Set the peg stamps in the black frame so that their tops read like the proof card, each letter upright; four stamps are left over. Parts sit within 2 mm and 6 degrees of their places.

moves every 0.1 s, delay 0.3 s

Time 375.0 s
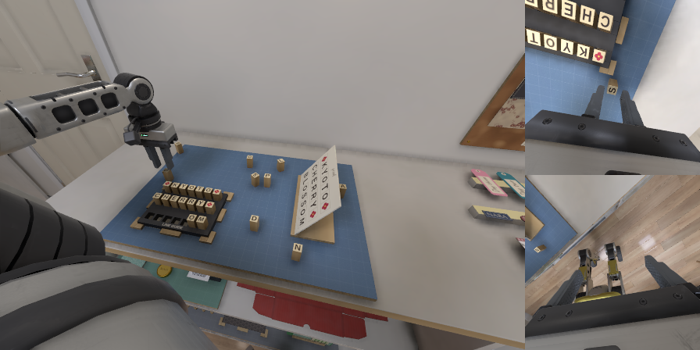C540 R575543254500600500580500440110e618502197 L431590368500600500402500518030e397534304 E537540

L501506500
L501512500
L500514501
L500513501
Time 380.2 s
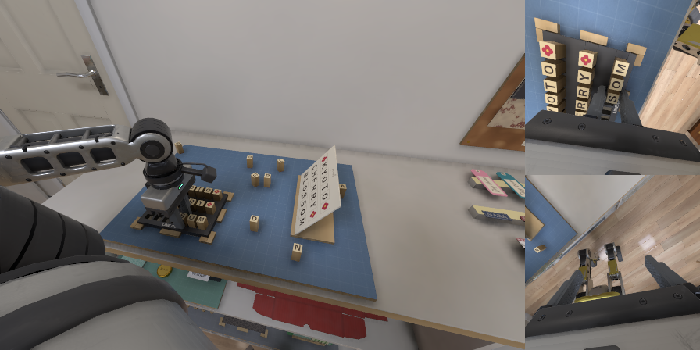C540 R575543254500600500580500440110e618502197 L456598326500600500479500402026e392538293 E537540

L503482503500495500500
L507487506500489500500
L512493511500480500500
L516498515500472500500
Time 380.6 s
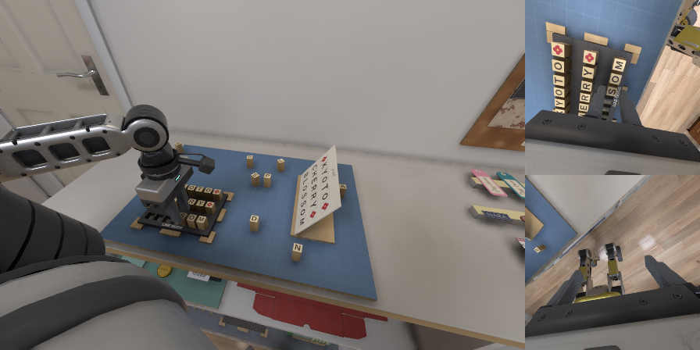C540 R575543254500600500580500440110e618502197 L456591326500600500479500402026e392538293 E537540

L520501518500466500500
L522501519500461500500
L523500520500459500500
L524500521500459500500
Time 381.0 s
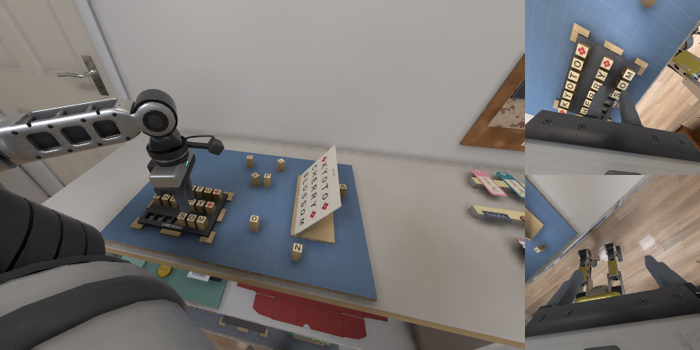C540 R575543254500600500580500440110e618502197 L461587330500600500508500400026e395535301 E537540

L524500521500459499500
L523500521501459499500
Re500500500 L523500521501459500500e523488521
L524500521500459500500
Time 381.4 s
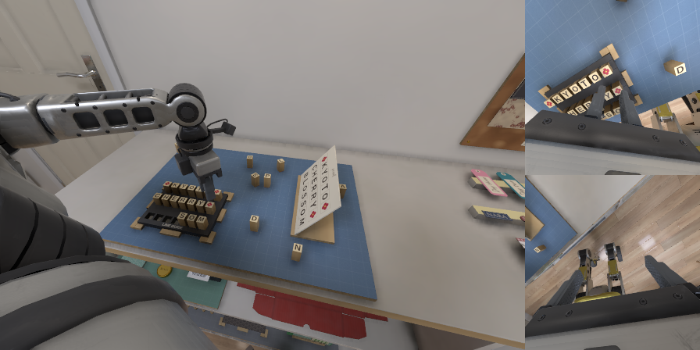C540 R575543254500600500580500440110e618502197 L471588339499600500563500422026e404531314 E537540

L524499521500459500500
L523500520500459500500
L523500520500459499500
L523500520501460499500e524494513
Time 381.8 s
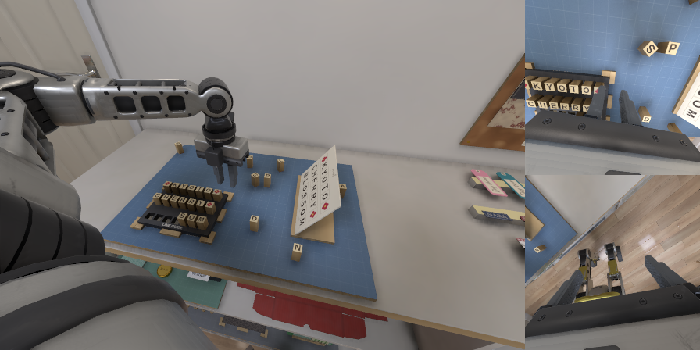C540 R575543254500600500580500440110e618502197 L482587349500600500597500474026e414526323 E537540

L520500518501464500500e522494511
L517501515500470500500e520495509
L512505511500479500500
L507508507500487500500
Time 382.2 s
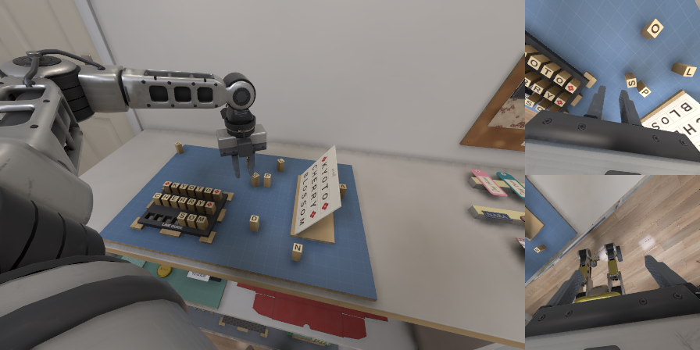C540 R575543254500600500580500440110e618502197 L491588356500600500596500528026e426523330 E537540

L503507503
L501505501
L500502500501500500500
hold
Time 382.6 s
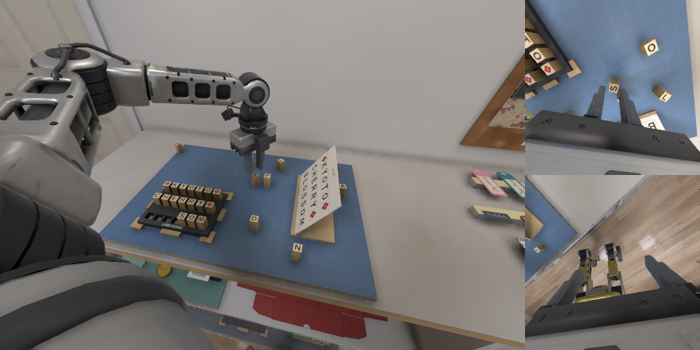C540 R575543254500600500580500440110e618502197 L498589363500600500576500565026e433522333 E537540

hold
hold
L500506499
L500511499
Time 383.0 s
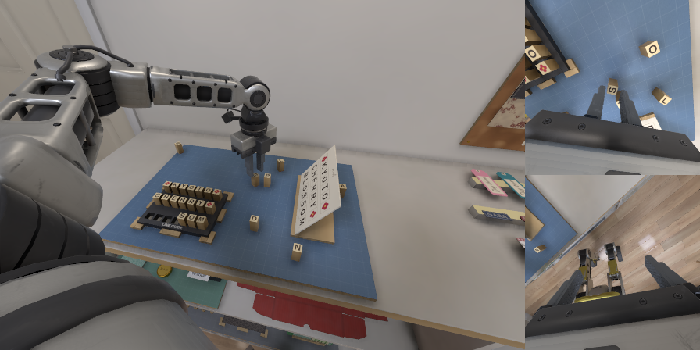C540 R575543254500600500580500440110e618502197 L498591363500600500576500566026e433523334 E537540

L500514500
L500514500
L500510500
L500505500500500500474
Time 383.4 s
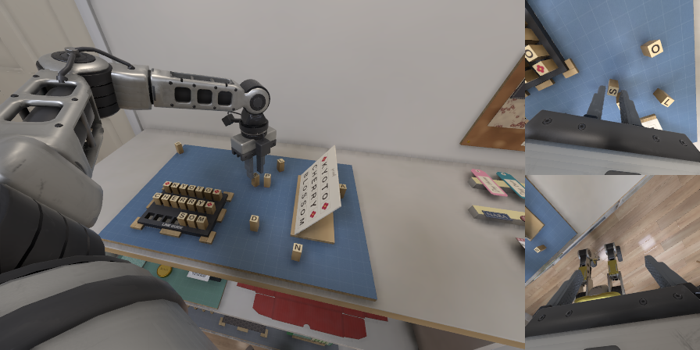C540 R575543254500600500580500440110e618502197 L498593363500600500576500565026e433523334 E537540

L500502500
hold
hold
L500500500
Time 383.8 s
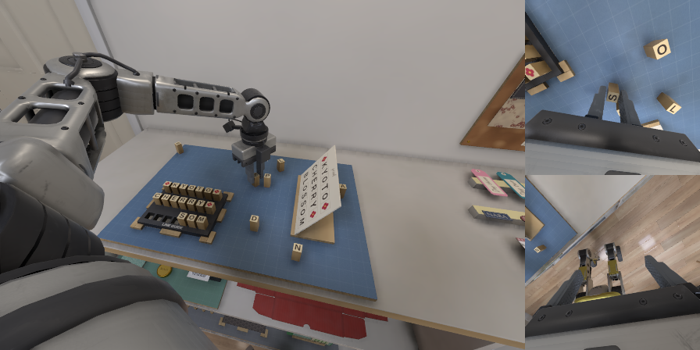C540 R575543254500600500580500440110e618502197 L498597363500600500576500565017e434525334 E537540

L500494500
L500485500
L500476500
L499471499500501500500
L496477497499505500500
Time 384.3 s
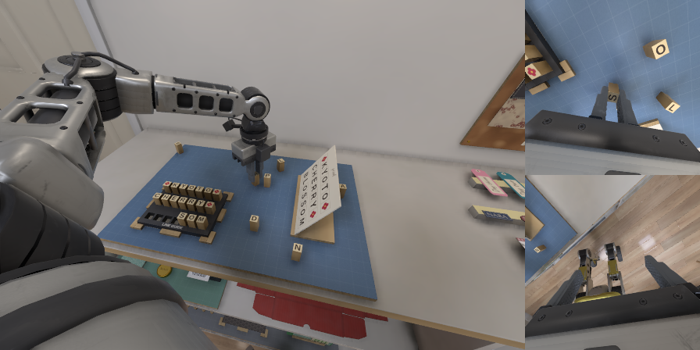C540 R575543253500600500580500440110e618502197 L498595363500600500576500565017e434525334 E537540

L493486495499511500500e490494495
L487493491500520500500e485498493
L482498487500528500500e479501490
L477500483500534500500
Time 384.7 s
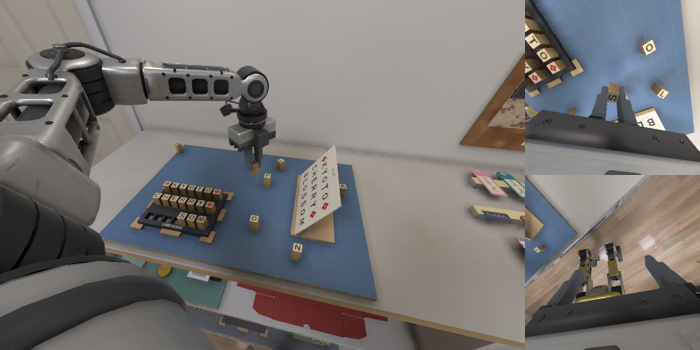C540 R575543254500600500580500440110e618502197 L497585362500600500579500561017e431522333 E537540

L474500481500538500500
L473500480500541500500
L473500480500541500500
L473500480500541501500
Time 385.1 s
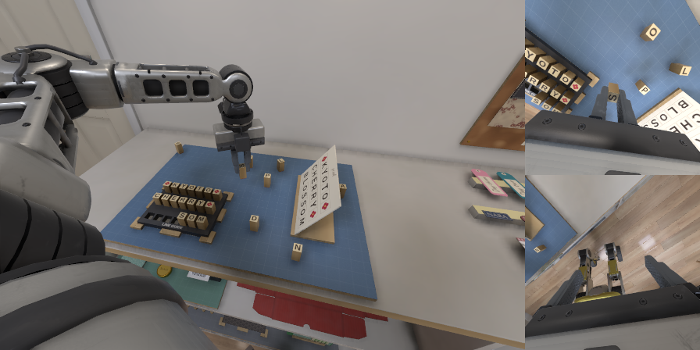C540 R575543253500600500580500440110e618502197 L488584355500600500598500520017e423522329 E537540

L474500480500541501500
L474501480499541501500
L473500480500541500500
L473500480500541500500
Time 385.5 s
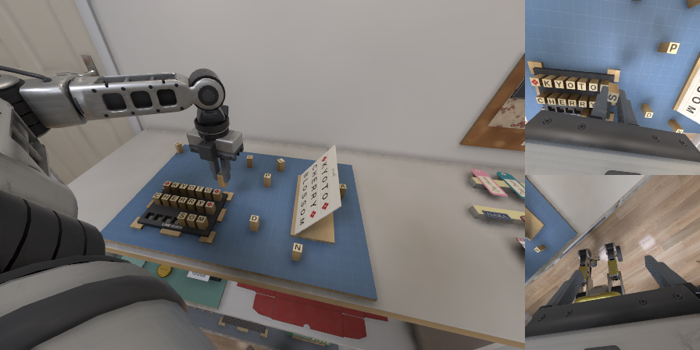C540 R575543254500600500580500440110e618502197 L476584347500600501591500459017e410527320 E537540

L473500480500541501500
L474500481500541501500e482517470
L474500481500540500500
L477500483500536500500
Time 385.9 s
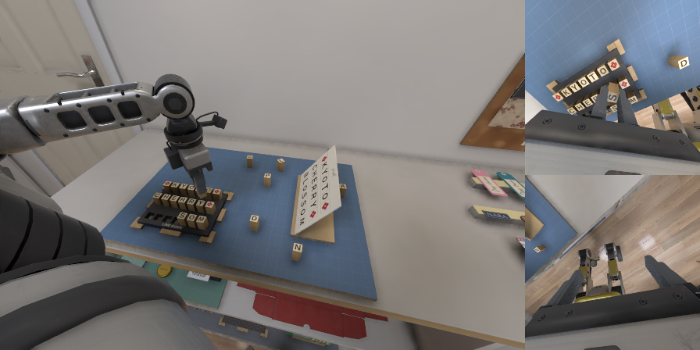C540 R575543254500600500580500440110e618502197 L464584338500600500550500413017e400533308 E537540

L480501485499530501500
L487505490499521501500
L492510494500513500500e497507487
L496517497500506500500
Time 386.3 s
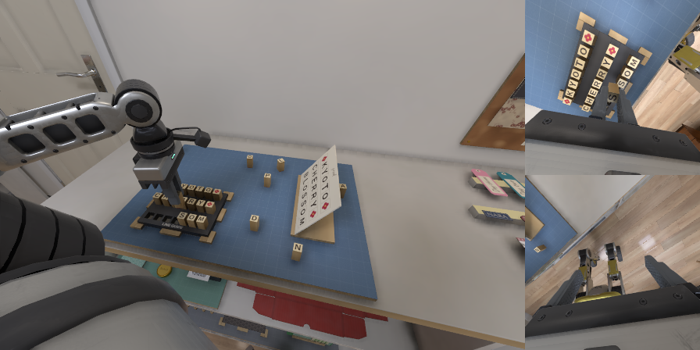C540 R575543254500600500580500440110e618502197 L454584330501600501496501400017e392539294 E537540

L499520499500502500500
L500515500
L500508501
L500504500
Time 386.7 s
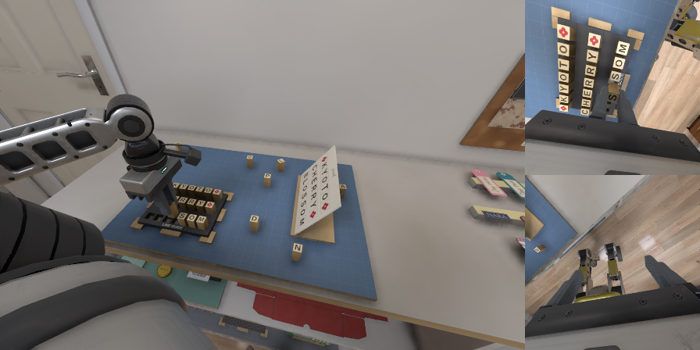C540 R575543254500600500580500440110e618502197 L450590327500600500479500402017e390542288 E537540

hold
hold
hold
L500501500
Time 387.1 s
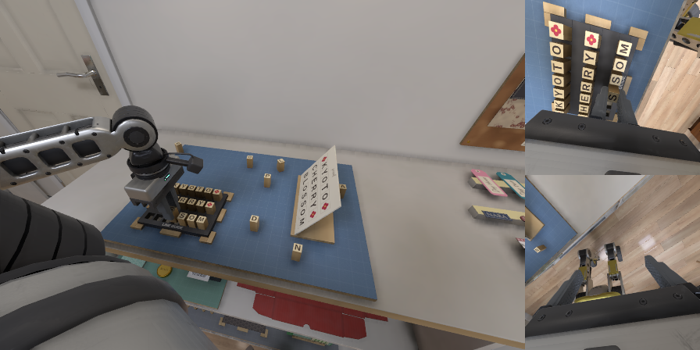C540 R575543254500600500580500440110e618502197 L450593327500600500478500402017e390541287 E537540

L500502500
L500505500
L500508500
L500509501
L500509500
L500506500
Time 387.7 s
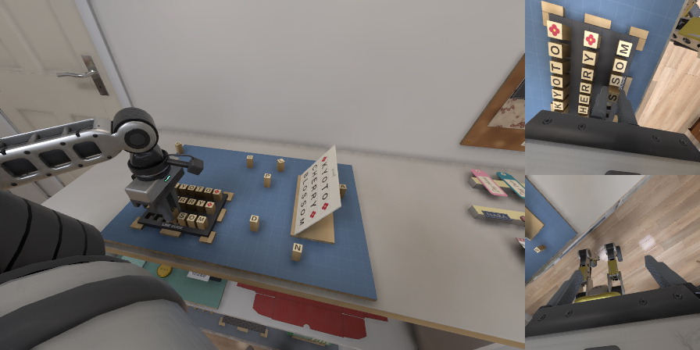C540 R575543254500600500580500440110e618502197 L450594327500600500479500402017e390541287 E537540

hold
hold
L500502500500500500513
hold
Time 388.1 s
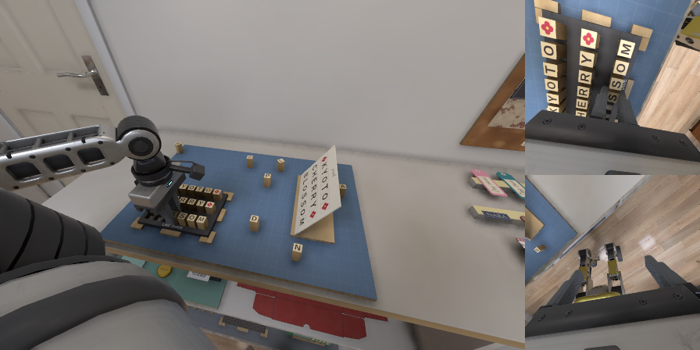C540 R575543254500600500580500440110e618502197 L450597327500600500479500402017e390541288 E537540

hold
hold
L500499500
L500495500
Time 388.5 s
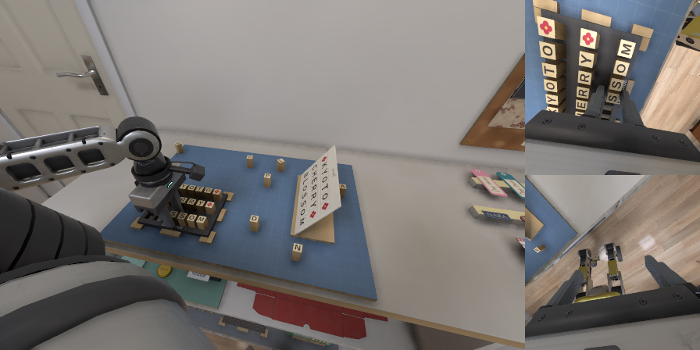C540 R575543253500600500580500440110e618502197 L450598327500600500479500402030e390540287 E537540

L500489500
L500482500e501505500
L501479501500501500500
L504482506500505500500
L509488512500510500500
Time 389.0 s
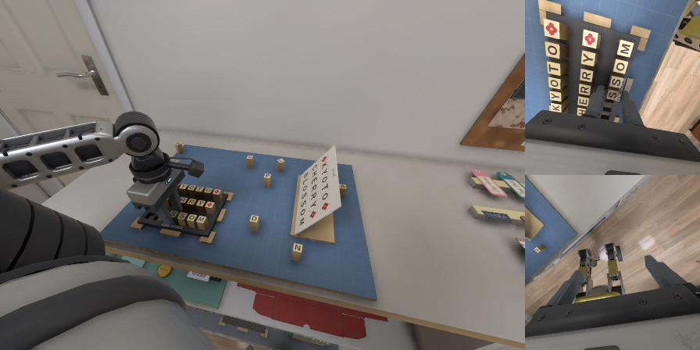C540 R575543254500600500580500440110e618502197 L450595327500600500478500402030e390541287 E537540

L516494521500518500500
L522498530500526500500
L527500537500532500500
L531500541500536500500
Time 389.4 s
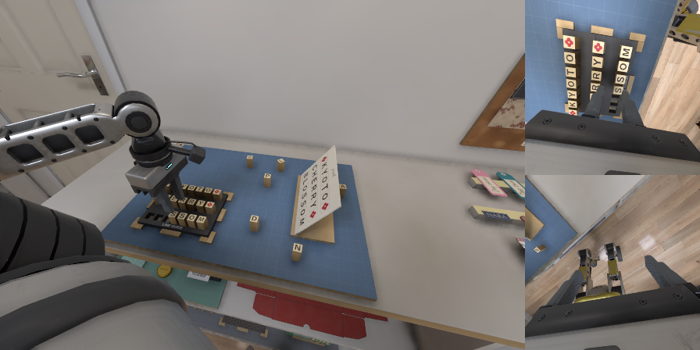C540 R575543254500600500580500440110e618502197 L453588331500600500468500405030e391540291 E537540

L532500543500538500500
L532501544500538500500
L532500544501538499500
L532500544501538499500e539485530
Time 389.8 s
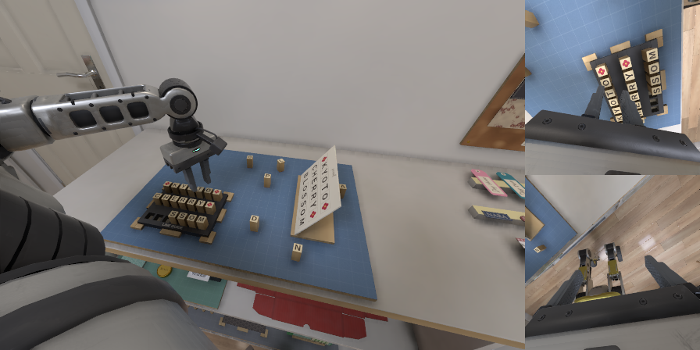C540 R575543253500600500580500440110e618502197 L465587348500600499426499433030e401532310 E537540

L532500544501534500500e543485528
L531499543501528500500e544489524
L527500538501519500500
L522501532501512500500
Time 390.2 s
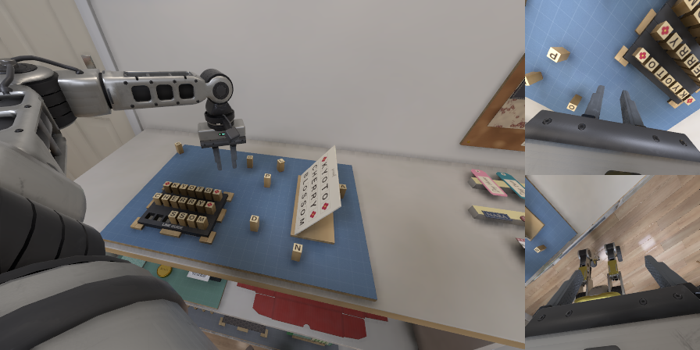C540 R575543253500600500580500440110e618502197 L480588367500600499401500484030e418525326 E537540

L516505523
L510509514
L504508507
L501504502
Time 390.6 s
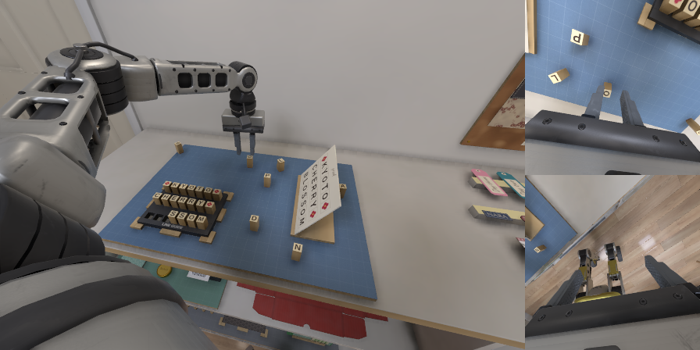C540 R575543254500600500580500440110e618501197 L490587381500600500400500509030e436522335 E537540

L499502500500500500500
hold
hold
hold
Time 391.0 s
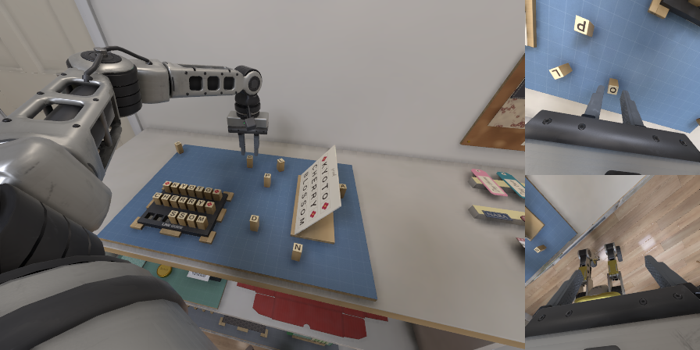C540 R575543254500600500580500440110e618501197 L493590385500600500401500510030e441524336 E537540

L500505501
L499511501
L500514501
L500514501
L500510500
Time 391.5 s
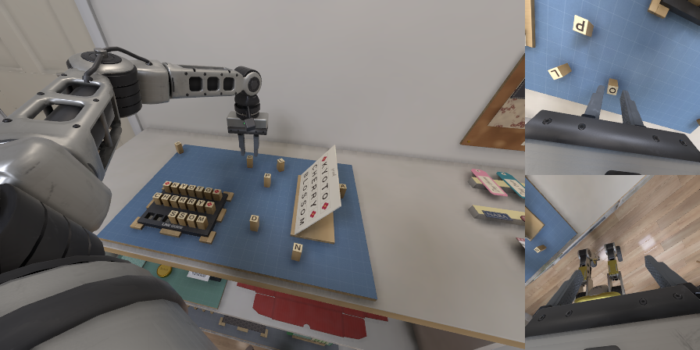C540 R575543254500600500580500440110e618502197 L493591385500600500401500510030e441524336 E537540

L500505500500501499470
hold
L500500500500500500500
hold
